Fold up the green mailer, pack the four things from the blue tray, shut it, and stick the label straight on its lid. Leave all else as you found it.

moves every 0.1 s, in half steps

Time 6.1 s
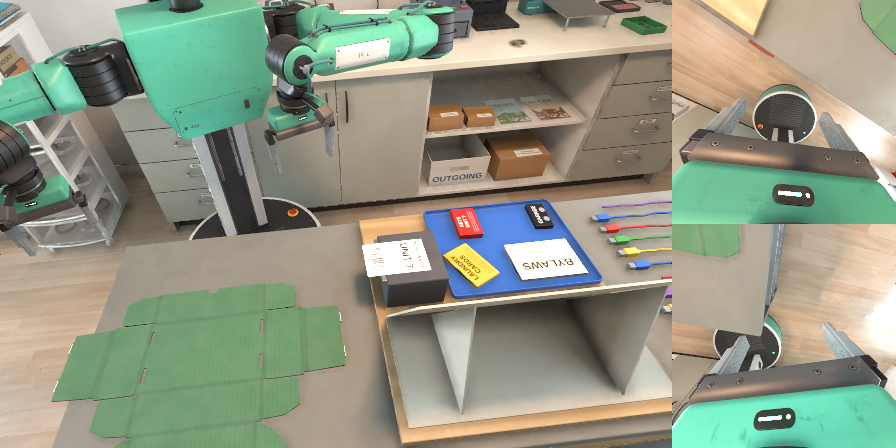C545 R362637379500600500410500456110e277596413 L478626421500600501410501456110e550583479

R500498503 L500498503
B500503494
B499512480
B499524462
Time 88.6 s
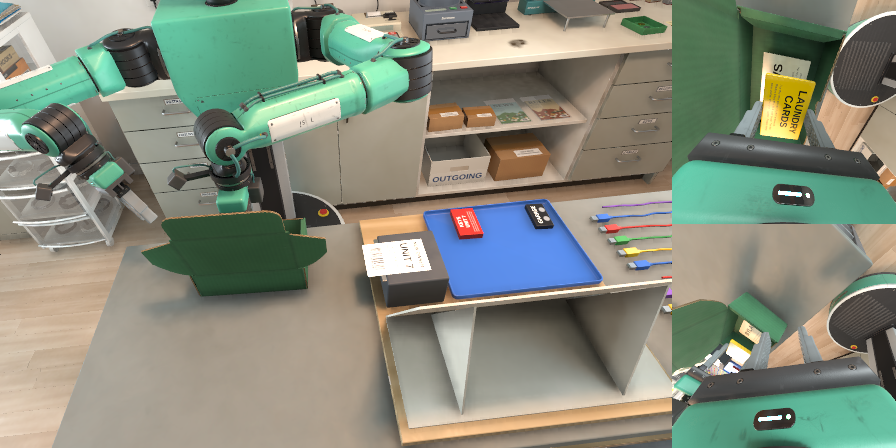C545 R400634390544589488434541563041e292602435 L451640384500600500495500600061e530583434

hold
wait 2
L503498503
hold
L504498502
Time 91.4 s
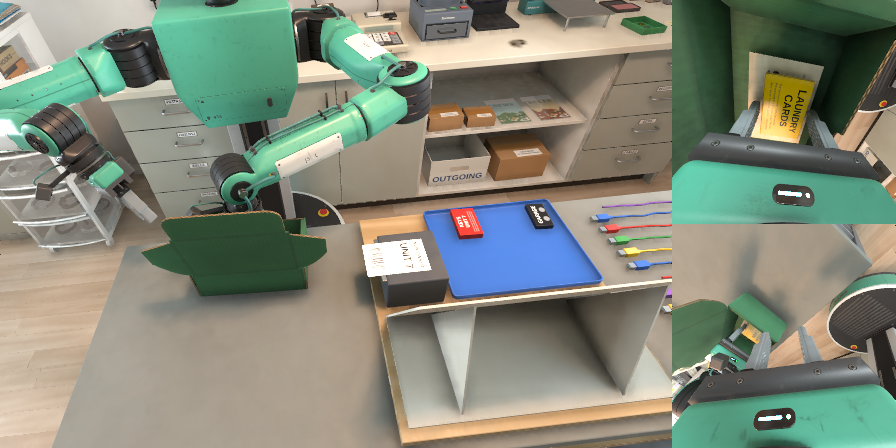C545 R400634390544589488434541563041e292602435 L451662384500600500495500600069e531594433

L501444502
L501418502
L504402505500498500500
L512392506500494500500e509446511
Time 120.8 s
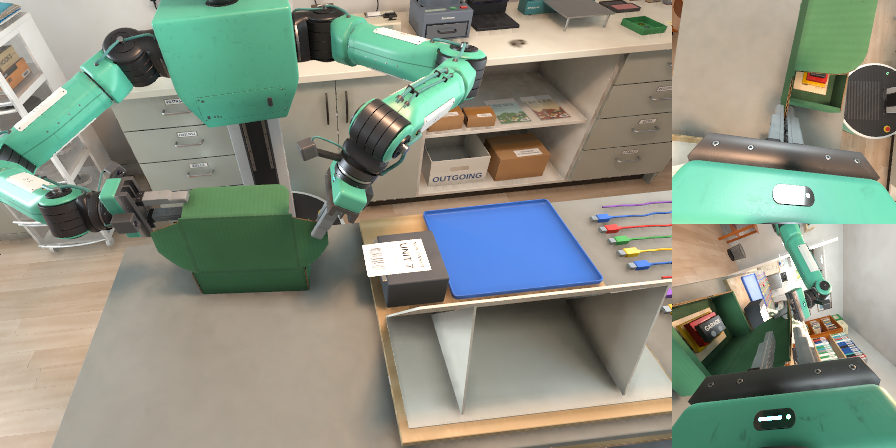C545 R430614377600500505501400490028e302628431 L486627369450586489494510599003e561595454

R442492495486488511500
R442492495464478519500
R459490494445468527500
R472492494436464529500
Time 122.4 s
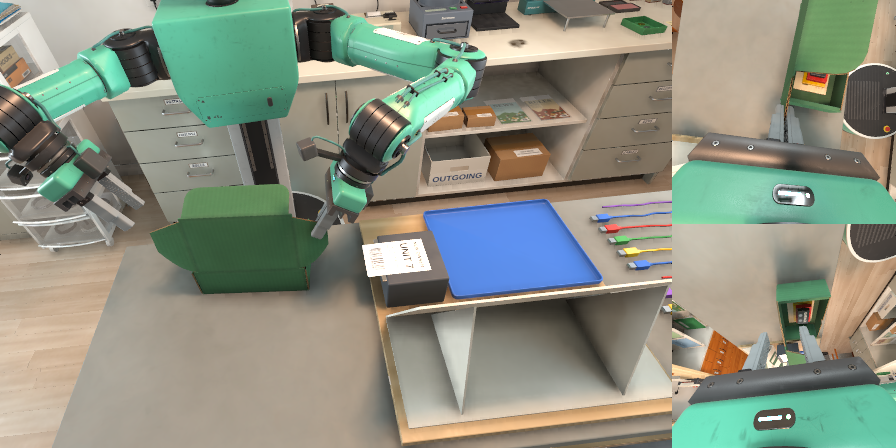C545 R409612369551586497495506600045e311600419 L486627369450586489494510599003e561595454

R507524477
hold
R501498502
hold
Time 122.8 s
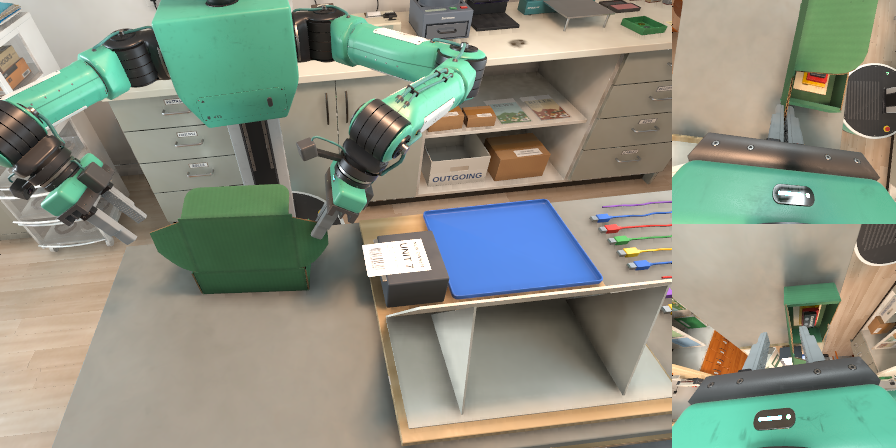C545 R410616365550587496494508599045e312601418 L486627369450586489494510599003e561595454

R503502503499502498497
R512514508497504500500
R521528514494506499495
R530538515494508499500
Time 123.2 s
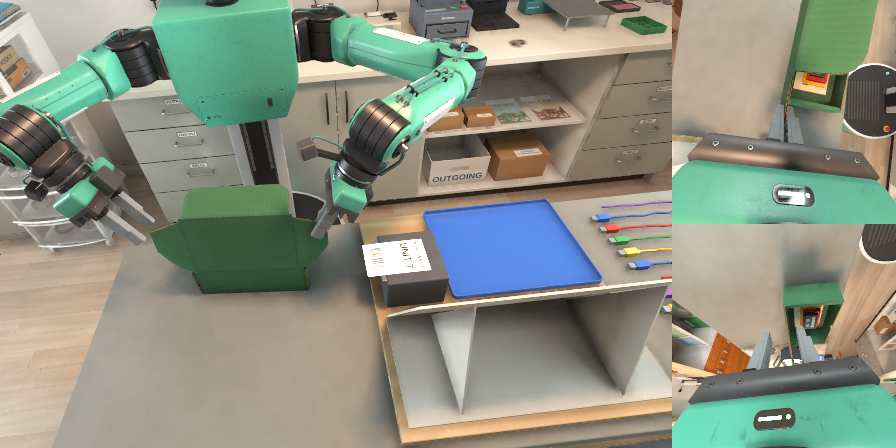C545 R413620366550586492497511599037e312603418 L486627369450586489494510599003e561595454

R530540512494508499491e506514498
R526538507e509510495
R520532502500502500472
R513518500500500500500
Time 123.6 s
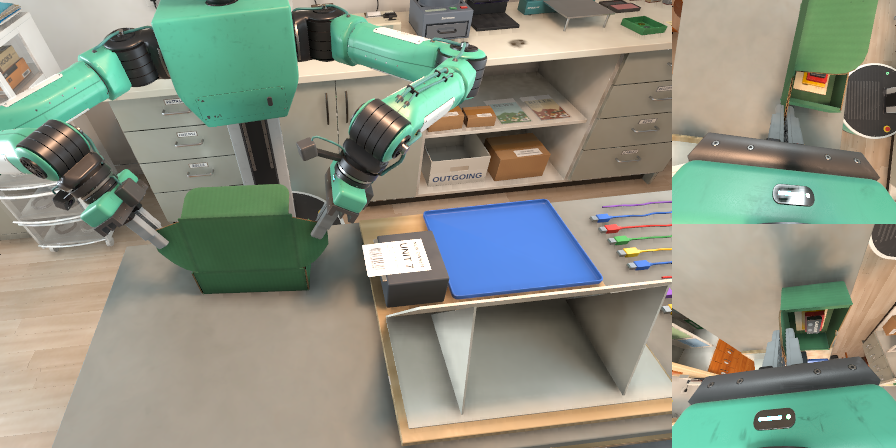C545 R418627367550586489500513599007e313605418 L486627369450586489494510599003e561595454

hold
hold
R503504503500502500500 L499506506503498500500
R503504507500518497500 L501506507501482502500
R504504512502538496500 L503506510500466503500
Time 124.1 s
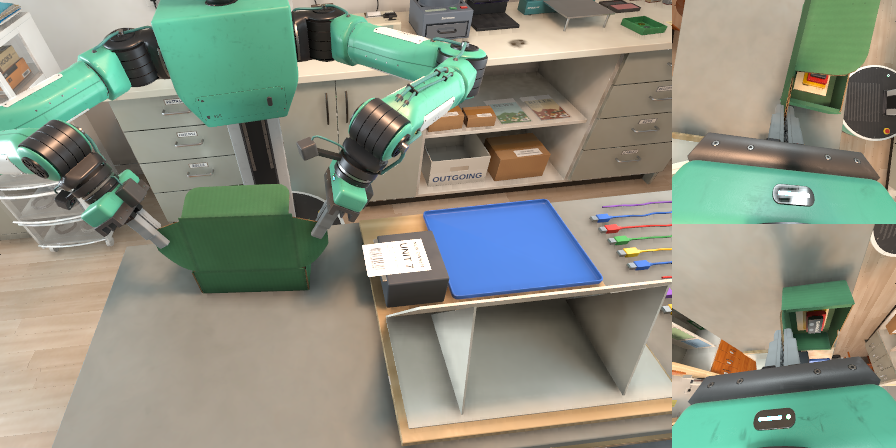C545 R418628367550586487505513599002e312605418 L486627369450586486489510599003e563595455

R507506518503554495500 L501506514499450506500
R508506519505562493500 L500506516501440507500e528492531
R511506520504566492500 L496506514501436507500e520482528
R514506514502568493500 L493506511502434506500
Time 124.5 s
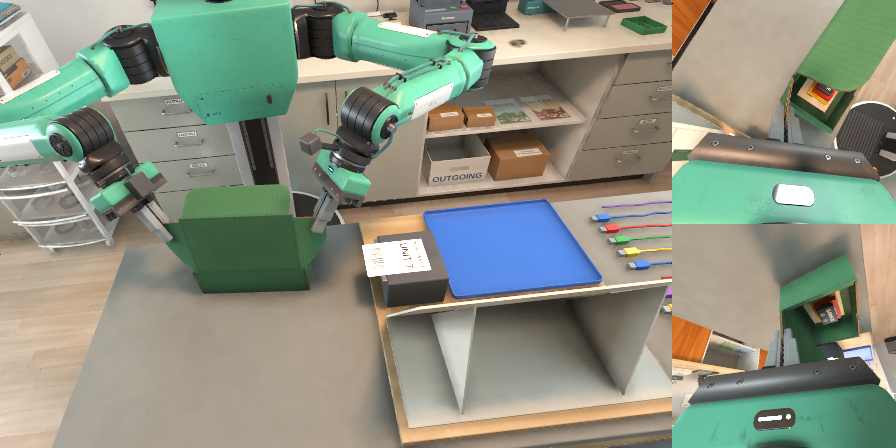C545 R419628370546584470540511591002e310604419 L485628372455584469457510590002e569593462

R515506509502568493500 L489506506503434507500
R517506502503568495500 L486504499502434509500
R517506499503568495500 L483504495501434507500
R519506498502568493500e562494465 L481504495501434507500
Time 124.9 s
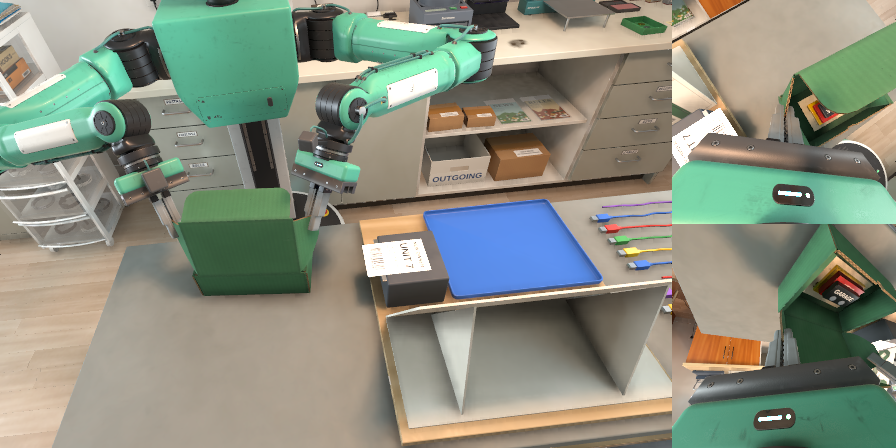C545 R423628372529581449582506557002e318605414 L482628373472582450418506556003e568589462

R519506495501568494500 L479506494499434508500
R519506495498568494500 L478506492496436508500
R519510495491566492500 L478510492488438510500
R519514495482562491500e571508473 L479516494479442512500
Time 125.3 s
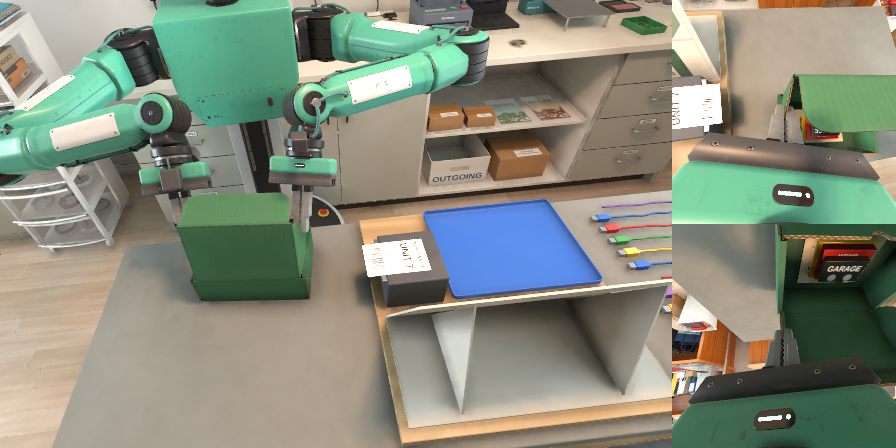C545 R427629371506577437599502512002e333604408 L478629371493578438401502513003e561588454

R516522500468548490500e559488481 L485524497463456512500
R511530504454534491500e544464485 L492534499449474510500e495554491
R505538506445518496500 L497540500441488507500
R500540503445508498500e541448490 L500540497441498504500
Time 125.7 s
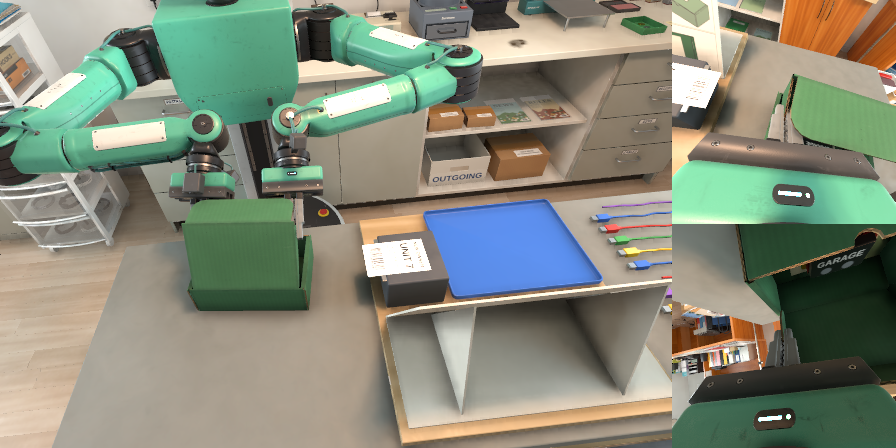C545 R429633371492557418599495488002e343601404 L476633371504557418400495492003e560597452

R497540500449502500500e548444489 L501538494448500503500e507578512
R499534496459502500510e556442490 L502532496457502501500e503558510
R497520500477502500500e542466494 L500518497474500500500e499534506
R497510500e516482497
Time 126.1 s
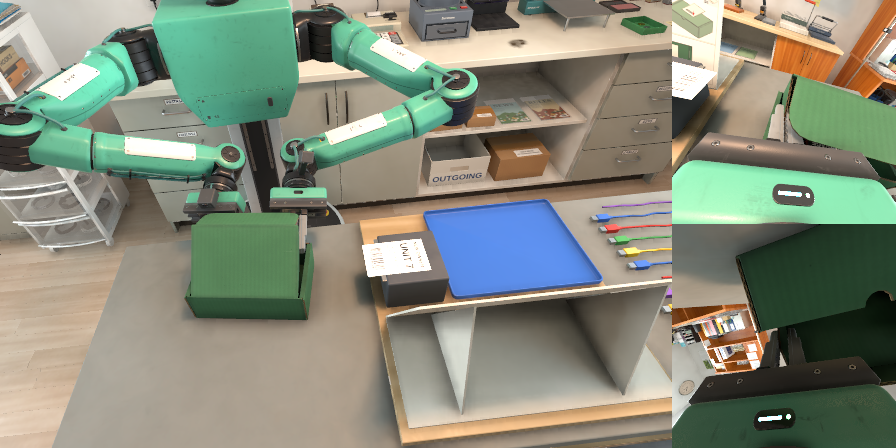C545 R430641370490524403599492488013e353590402 L476640371502524403401491496003e561610455

R497498503502500499500
R498498507
R501492527e518476501
R503486549e540450501
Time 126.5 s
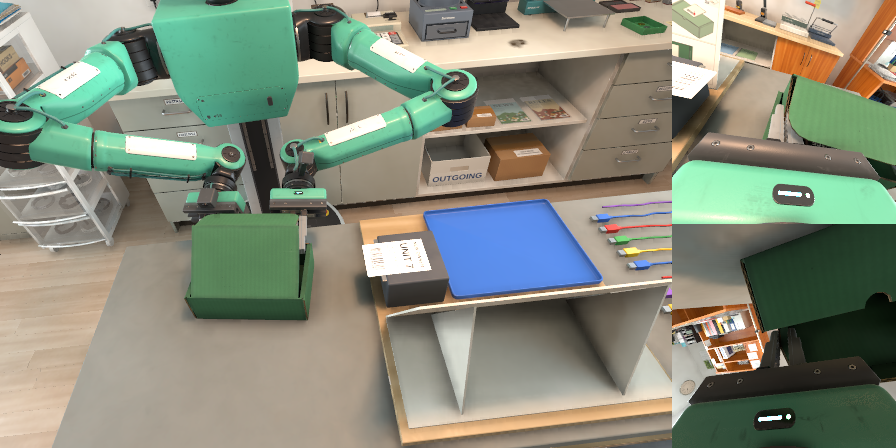C545 R429641372490524404599491488012e355588402 L476640370502525403401491495002e561610455

R506482562e555436504
R502482560e552438507
R482488538e523442510
R457488514503498500506e483444514
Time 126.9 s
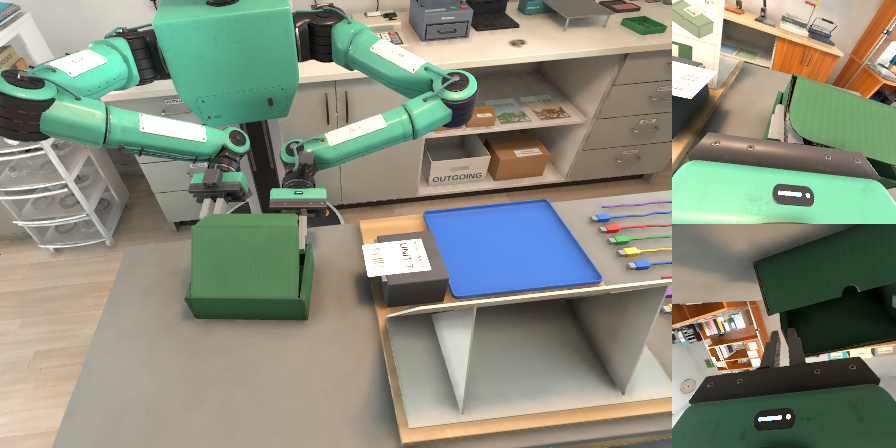C545 R429637383491524403599491488012e364575404 L476640370502525403401491495002e561610454

R446476503513486507500e430430525
R450456505525472515516e386412543
R469434510541454526500e353394573
R490424513550442534505e346390596
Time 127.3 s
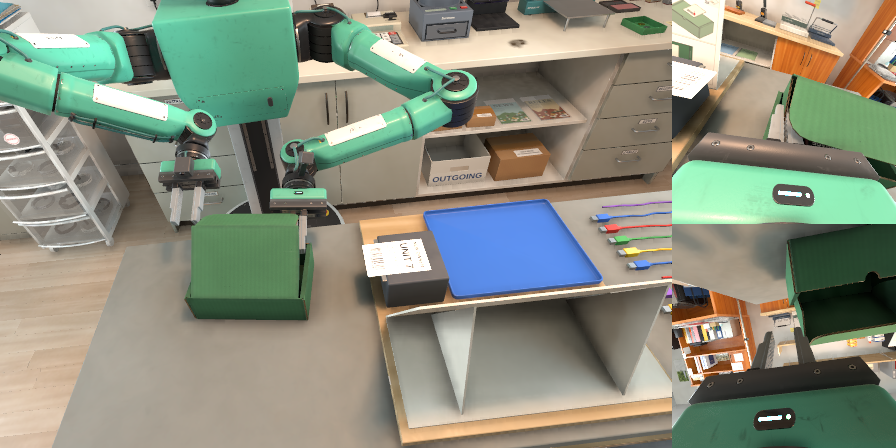C545 R420630384505540409600503507029e343557413 L476640370502525403401491495002e561610455

R513430507550434539500
R532448498546434545500
R548470487542436549500
R560486482536436551500
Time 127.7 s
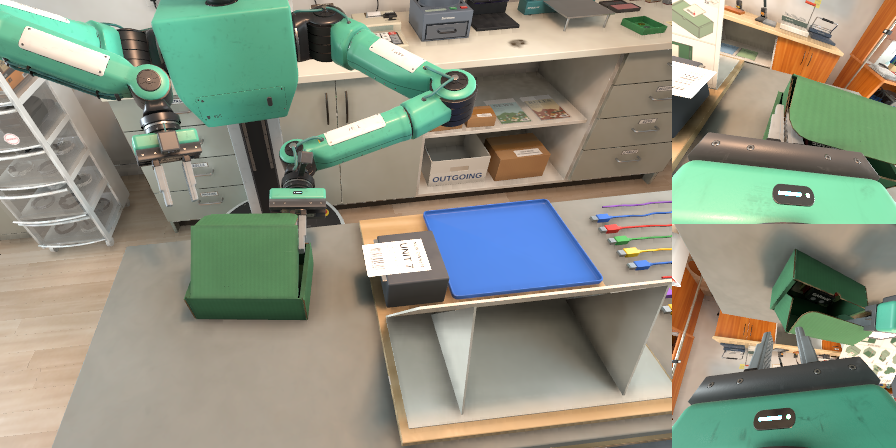C545 R425618383523572435582522553034e329540428 L476640371503525403401491495002e561610454

R565496478531438552500
R565498476531438552500e579520454
R566502480531438552510e586544441
R565510488532438549500
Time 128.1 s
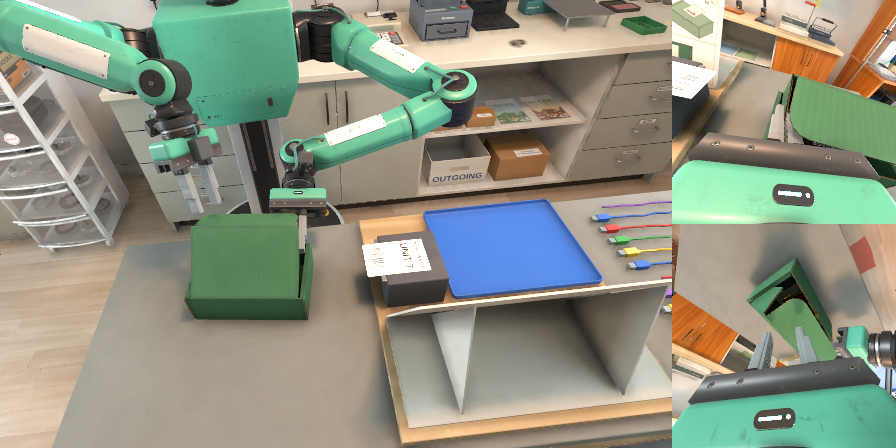C545 R437618379517590459547529583034e344542421 L476640371502525403401491495002e561610454

R563514498528444541517
R553518506524456532500
R535516508515472521500
R515508506
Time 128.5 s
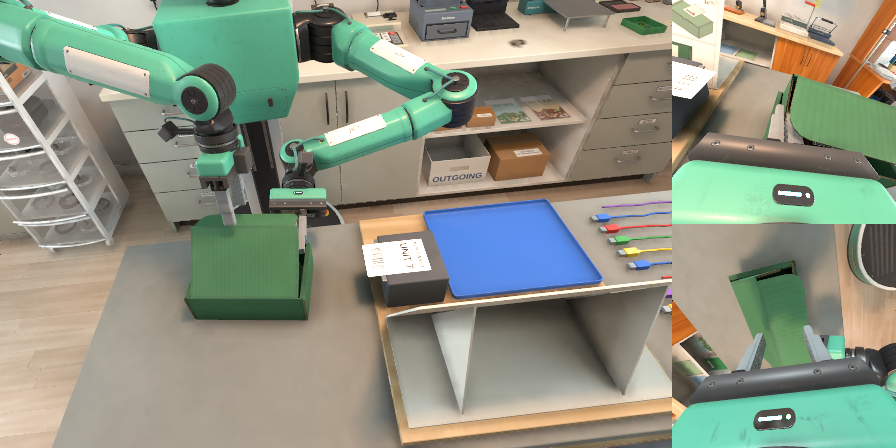C545 R449621378501598481507519598057e363548414 L476640370502524403401491495002e561610454

hold
hold
R498498501500500500500
hold
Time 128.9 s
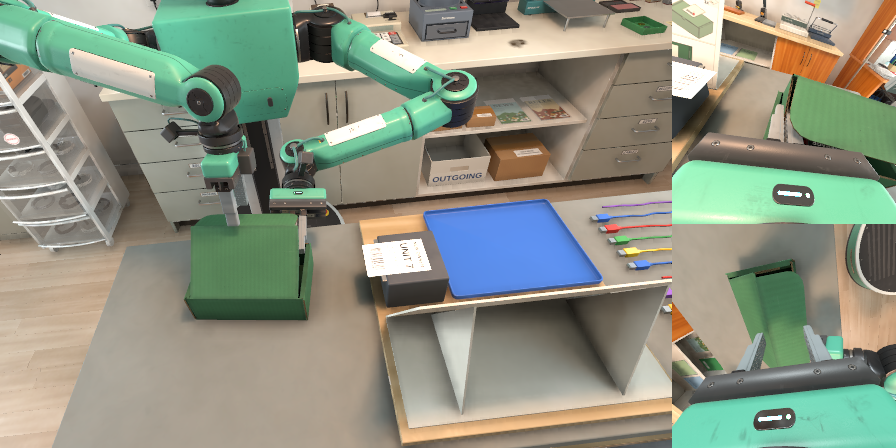C545 R450622378499598482504518598057e364548414 L476640370502524403401491495002e561610454

R501506502
R500518500503500500500
R503530500504500499500
R504534499504502499500
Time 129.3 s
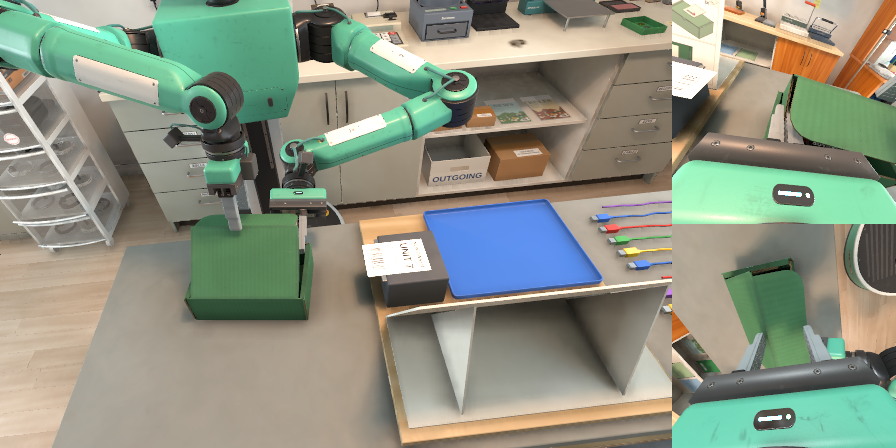C545 R451625378499599484504516599057e365550413 L476640370502524403401491495002e561610454

R504526499 L500498500500500500510
R501518502503500500500 L500496500
L498496501
hold
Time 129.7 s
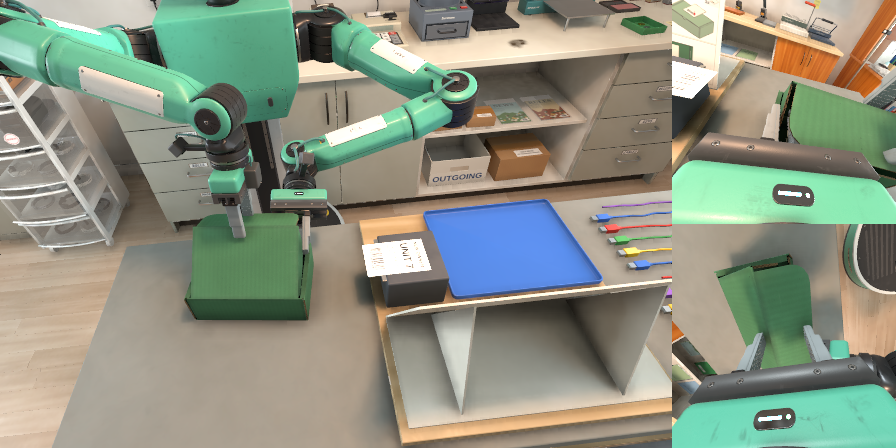C545 R452628378499599485504515599057e366552412 L476641370502524403401491495012e561610455

L497494515
L499492540498500501500
L498488558497500500500e515502516
L499488565497500500500e515500516
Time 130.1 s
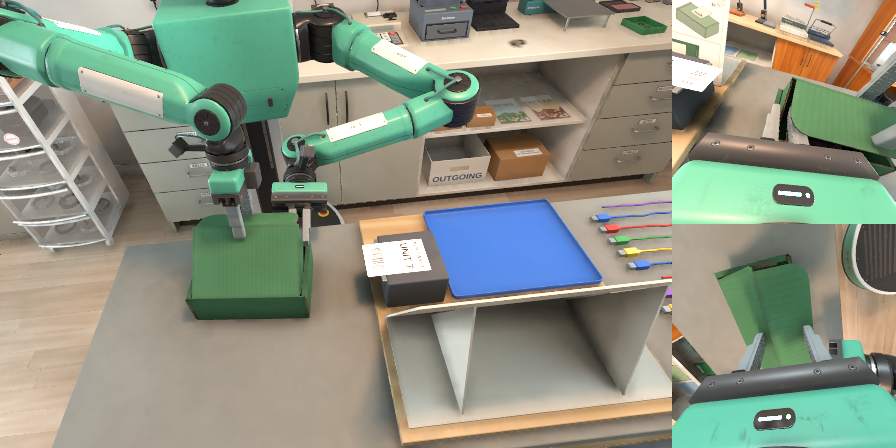C545 R452629378499599486504514599057e366552412 L476640377502523403401491496012e563611457

L513488551497500500500e522498524
L537494524e533496538
R499504498497500500495 L560488501510504500511e546468553
R498510494493500501500 L573478492534510498500e557426567
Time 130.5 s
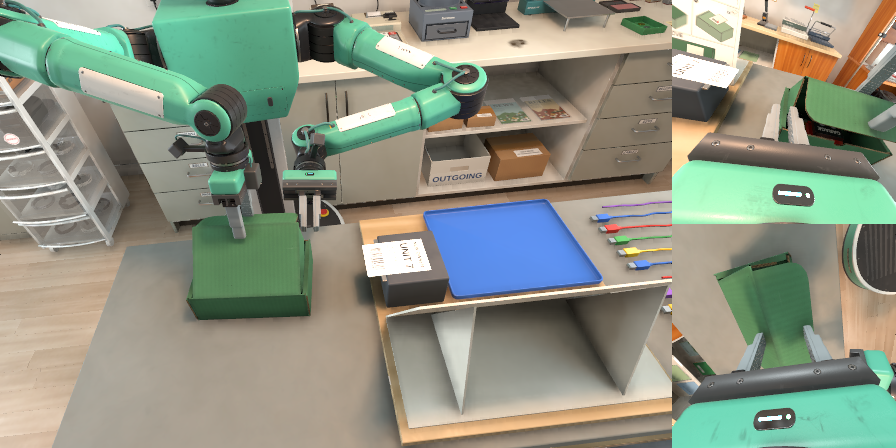C545 R452629377499599485504515599054e366552412 L483638383501525403400491496022e569608464

R498514491490500500496e504502499 L569466493550516498518e555404571
R497514490490500500500e507500499 L556462496556518499500e537402558
R496514488490500500494 L544462498558518499509
R497514484489500499500 L539466497557518500500
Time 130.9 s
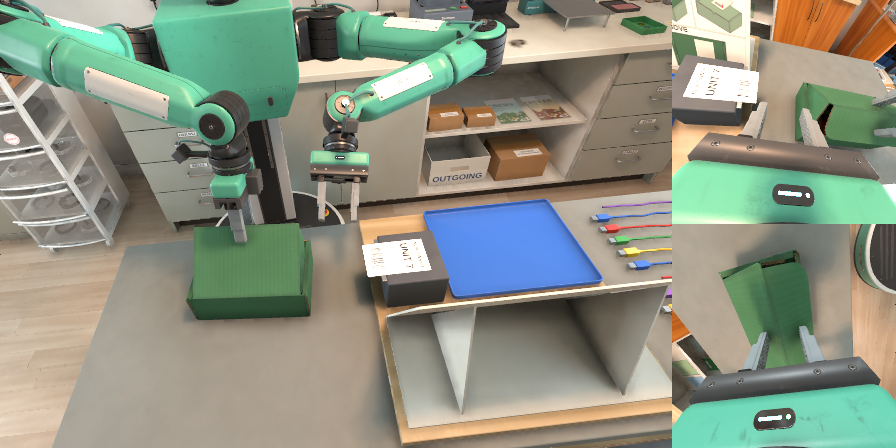C545 R452632375499598478504522597045e367551412 L496631381492559419400493505050e578589476

R495514481487500500493 L537468498551516500500
R496510483480500501500 L524478501536512500500
R497506487476500502494 L507490502518506501500
R497502493473500501500 L498498504
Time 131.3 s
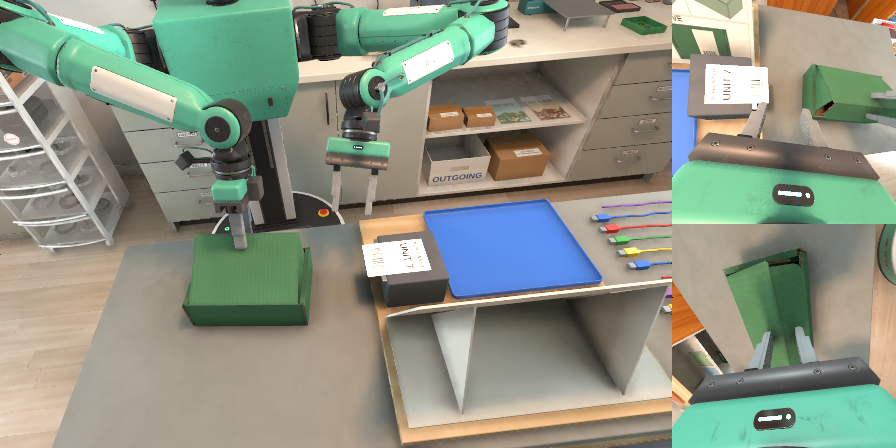C545 R452634372498594466503535594033e368550413 L502627381485577438401490511050e578581478

R497502493473502501500
R496500495479500499497
R499500498
hold
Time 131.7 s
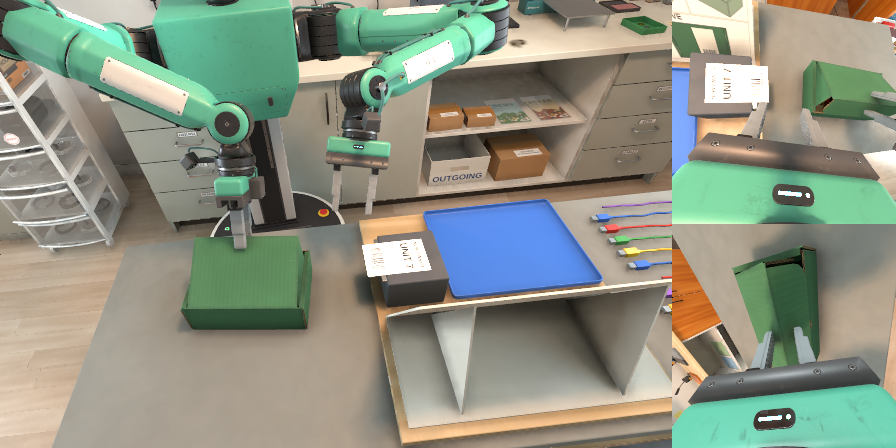C545 R451634371498588453503547588030e370546415 L502627381485577438401490511050e578581478

hold
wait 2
R498500501500500500503
L496498501
hold
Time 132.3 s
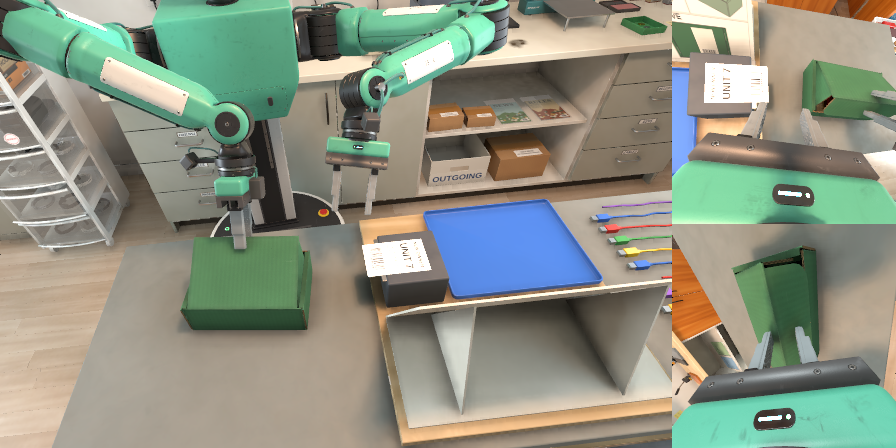C545 R452634371498588453503547588034e370546415 L502627381485577438401490511050e578581478

R497500500500500500497
hold
hold
hold
hold
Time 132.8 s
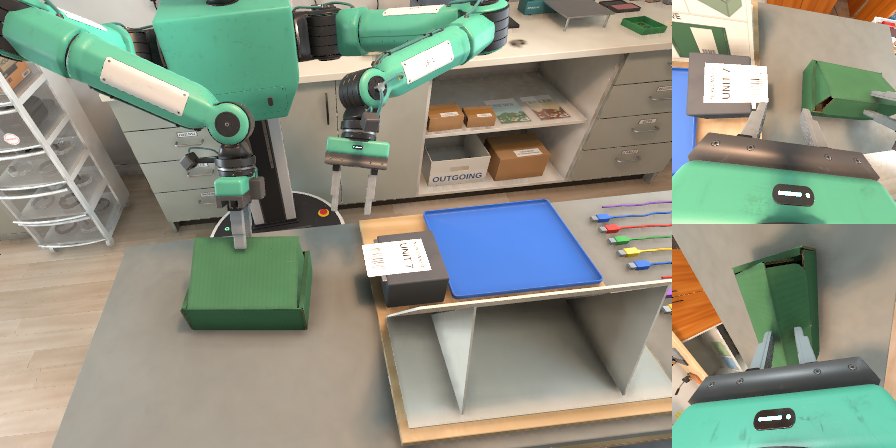C545 R452634371498588453503547588031e370546415 L501627381485577438401490511050e578581478

R496500498493500501495
R497498497486500501500
R497498497487500500500e513490507
hold
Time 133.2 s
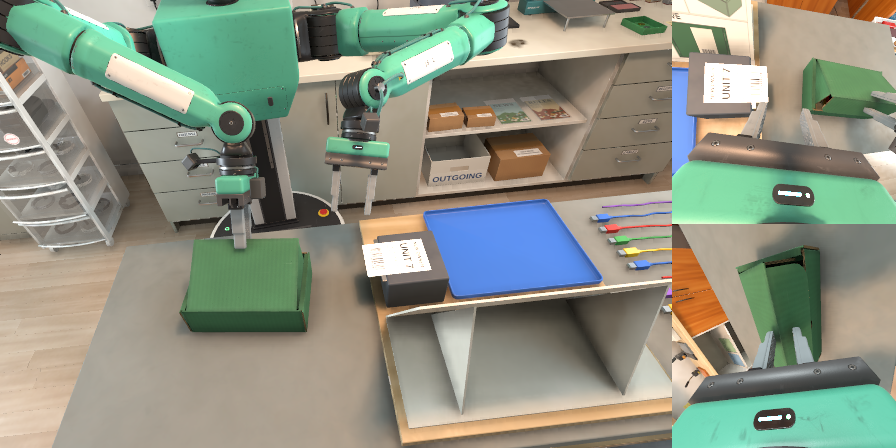C545 R451634370498585447503553584026e371545416 L501627381485577438401490511050e578581478

hold
hold
hold
R497498497497500500494
R496498495493500501500
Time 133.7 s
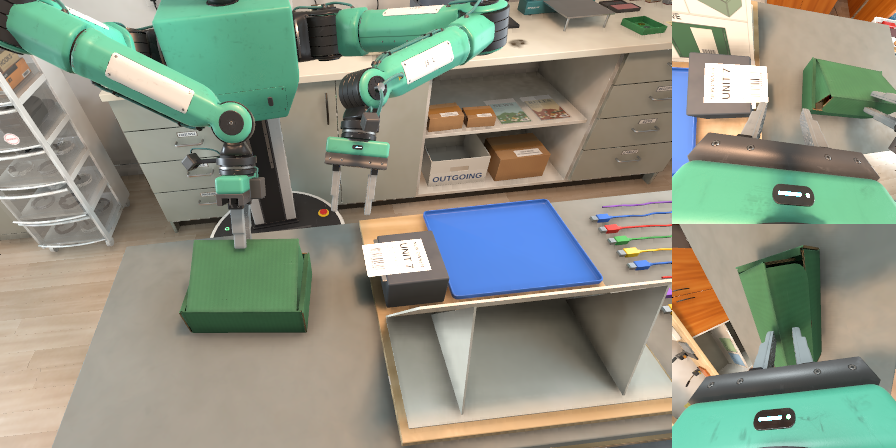C545 R451634370498585447503553584025e372544416 L501627381485577438401490511050e578581478

hold
hold
hold
hold
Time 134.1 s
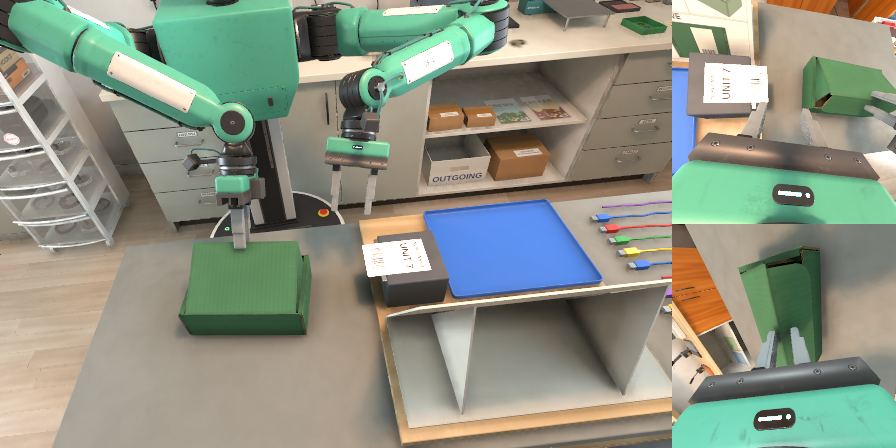C545 R451634369498583444503556583021e372544416 L501627381485577438401490511050e578581478

L488504479511502504496
L477512452526506510500e463488442
L464520424540508514496e440492410
L457522409548508518496
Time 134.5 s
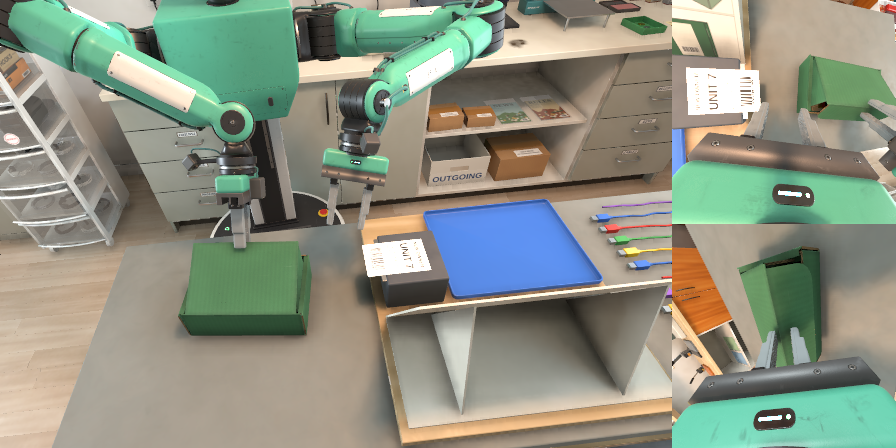C545 R451633369498583444503556583021e372544416 L498629372479585452402483512045e571579468

L452528405552508520500
L448530411549508519496
L445544439535506515500
L446556469519504508496
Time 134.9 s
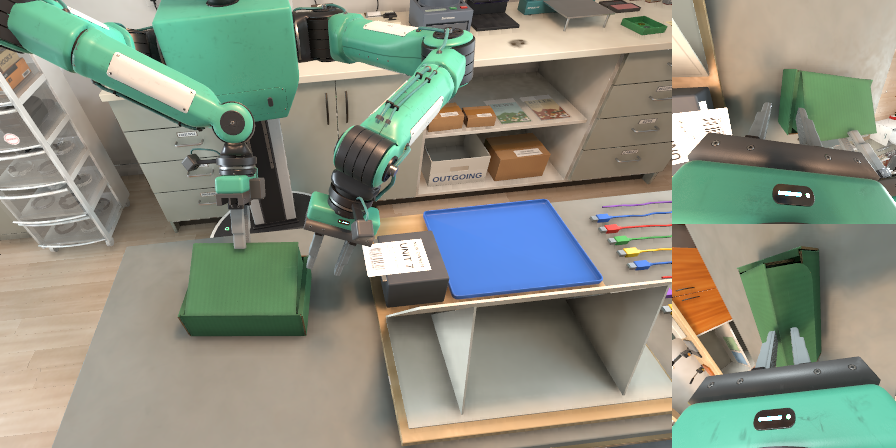C545 R451633369498583444503556583021e372544417 L489635355466592482406468509038e551585445

L461554490507500502500
L476542499500498500496e482520484
L488534502e492514493
L494532502499500498496e493512495
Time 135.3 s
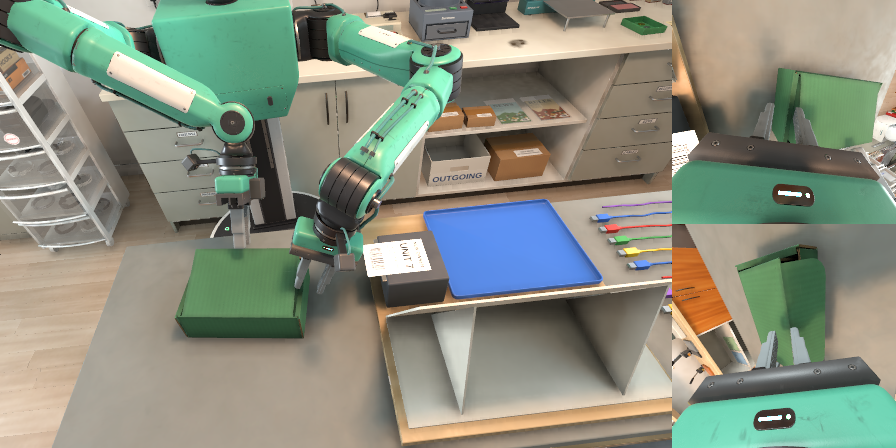C545 R451633369498583444503556583020e372544416 L481646353464592487407465508030e546590442

L498524501
L500506500500500500496
hold
L501504502499500498496
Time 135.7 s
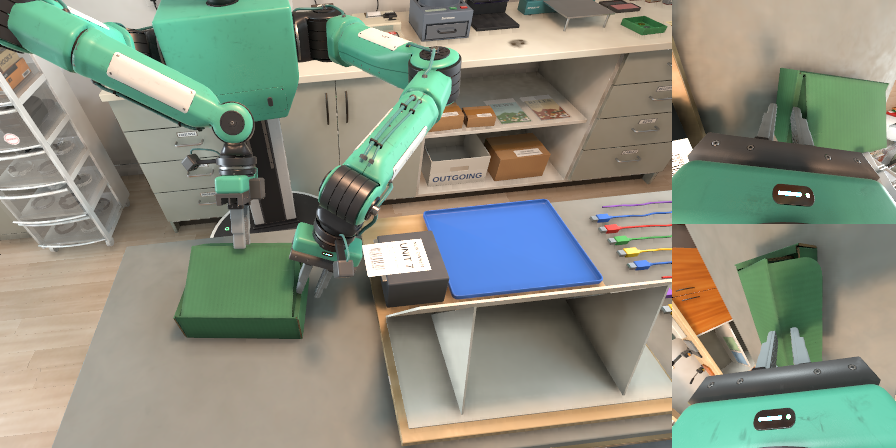C545 R451634369498583444503556583020e372544416 L481648353464592488407464509022e546591441

hold
L501504502499498498496
hold
L501504502500500497496
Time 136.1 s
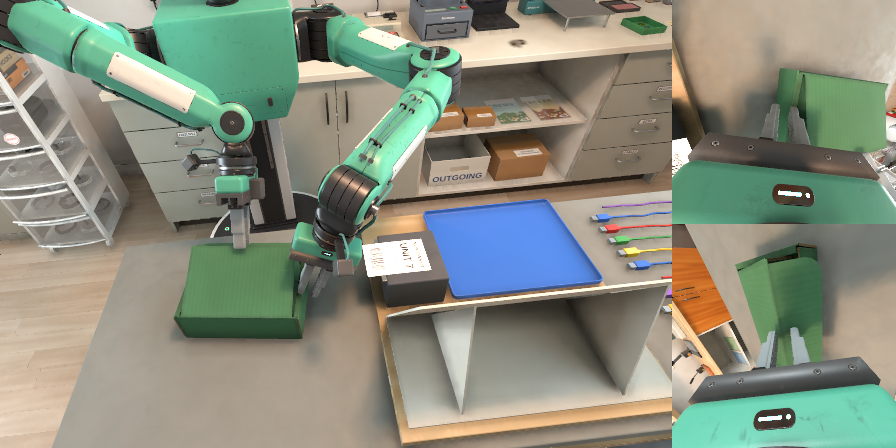C545 R451634369498583444503556583020e372544416 L481648353464592487407465508015e546591442

hold
L501504502500500500497
hold
L504504502499498498497
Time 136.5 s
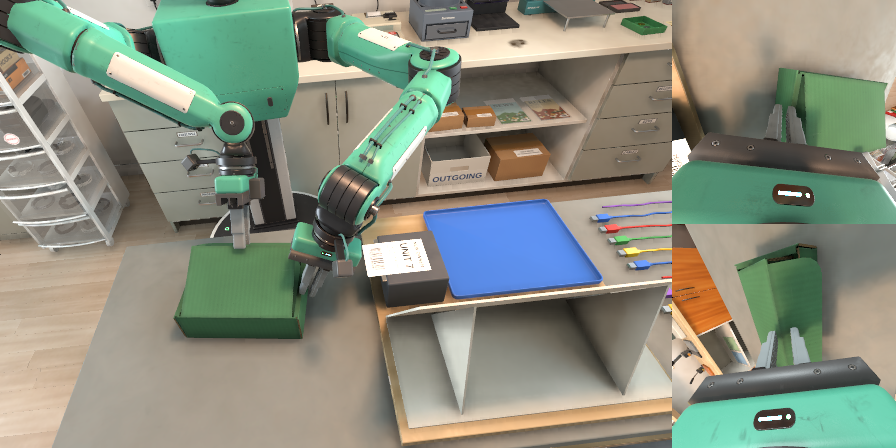C545 R451634369498583444503556583020e372544416 L480648353463592487407464509007e546591441

hold
R500498500500500500516 L503504500
R494494499513502500500 L503506500
R490490500529504497520 L500508500
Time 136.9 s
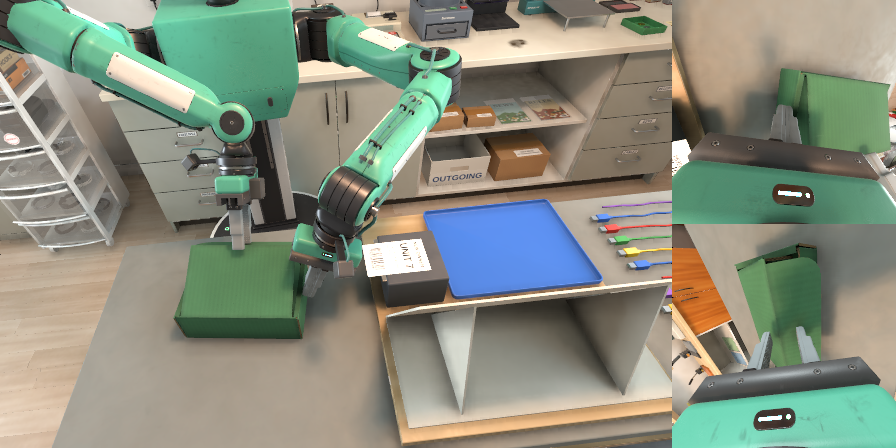C545 R451633369497585447503553585036e372544416 L481649353464592487407465508000e546591441

R489488496536502497500
R493490495532500498500
R497496493520500499500
R498504488
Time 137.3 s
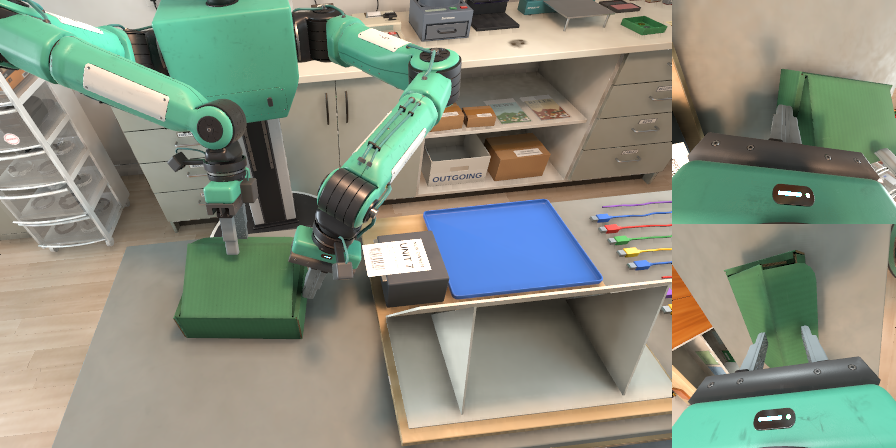C545 R450632368498594466505534594050e367549413 L481650352464592487407465508000e546591441

R500508487498500501500
R499508486496500501500
R497510487493500501500
R497512487489500499495
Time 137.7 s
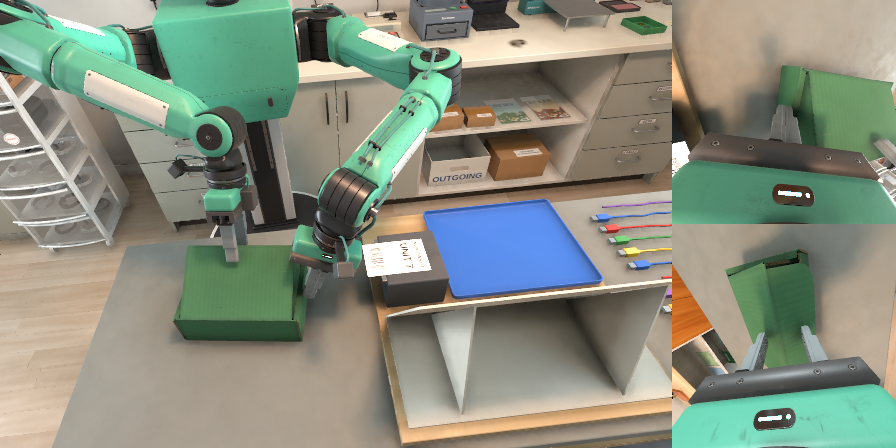C545 R450633365498593464505536593050e368551412 L481650353464592487407465508000e546591441

R498514488486500501500
R498512488486500501500
R499506493490500500500
hold
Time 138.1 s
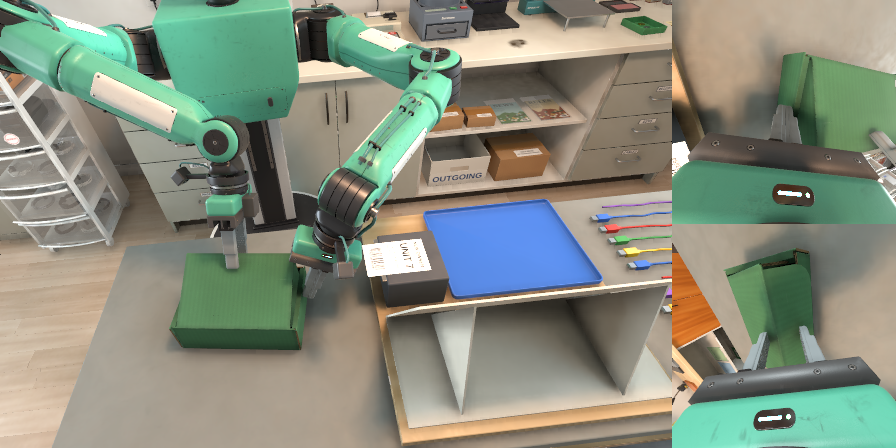C545 R449636362497590457505544590045e369550413 L481650353464592487407465508000e546591441

R498500501
hold
hold
R498498501498496491500 L506474501
R498498501498492481500e463506496 L512452496497506500512
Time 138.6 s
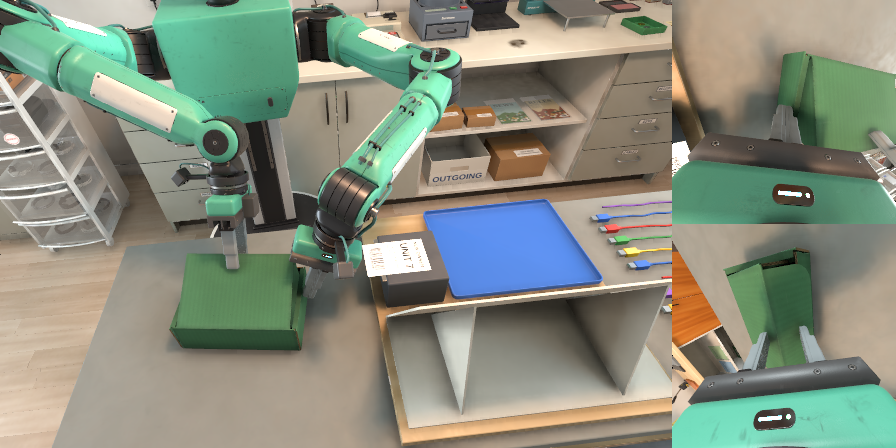C545 R450636362500590456505544590046e368550413 L481648352464592487407465508000e546591442

R496496501498490476500 L502442483480526504500
R496496501498488476500 L486448470463548509526
R498498501500488477500 L476456460452562511500
R500498500499490480500 L468462454452564511516e480528488
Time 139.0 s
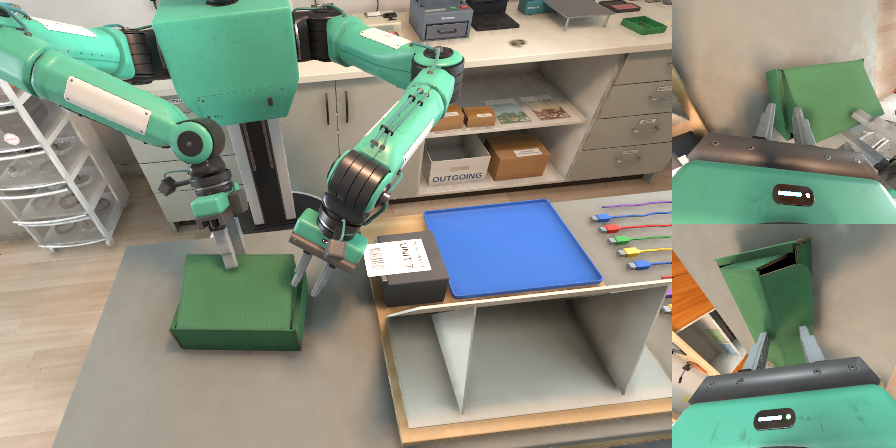C545 R449635362518588456505544589046e357552412 L480638347455587479416466542026e547592442

R500500500499494486500e475514497 L454478447461550509500e455524470
R498498501 L441492440474532506514
L431506437487514503500
L433522439496504501504
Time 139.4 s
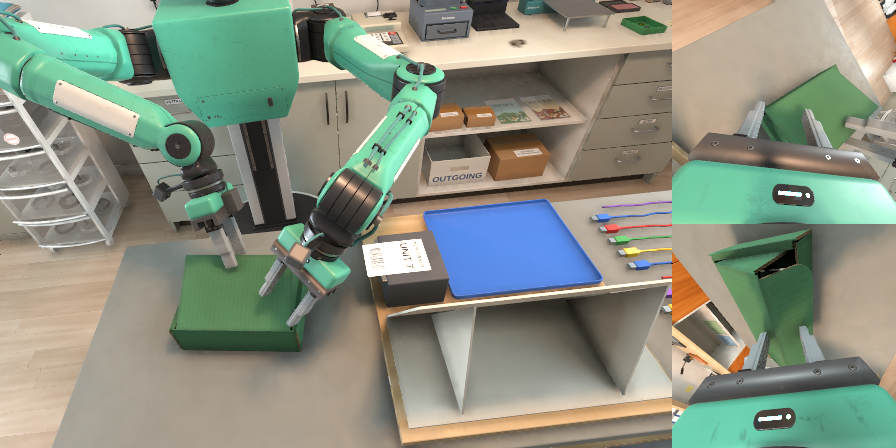C545 R449635362525586456505545589046e353553412 L469636334445580476432473568056e535596435

L443532446
L457542453
L472548466
L482550478
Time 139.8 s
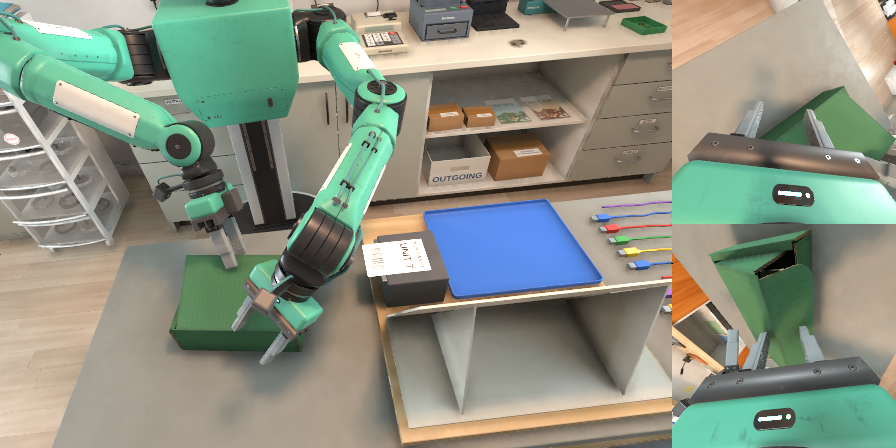C545 R449635362525586456505545589046e353553412 L459644324444579476432473569060e516601428

L494544492
L497538503
L501520507
L501506507
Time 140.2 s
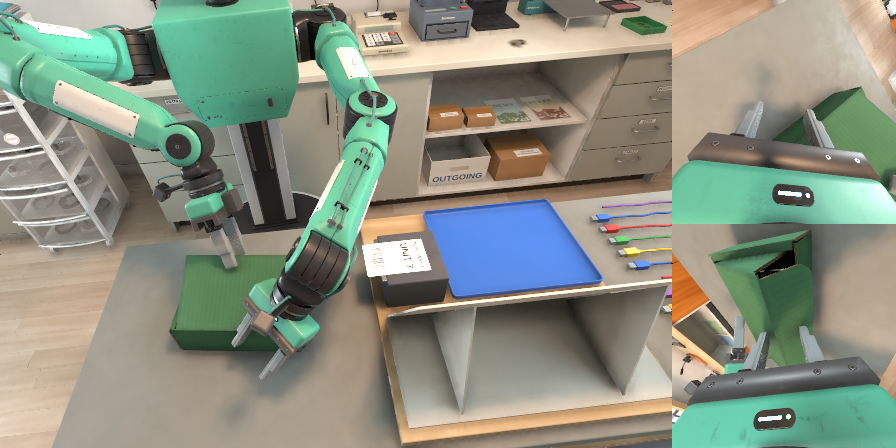C545 R449635362525586456505545589046e353553412 L458652323444579475432474569060e513605427

hold
hold
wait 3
L501496504
hold
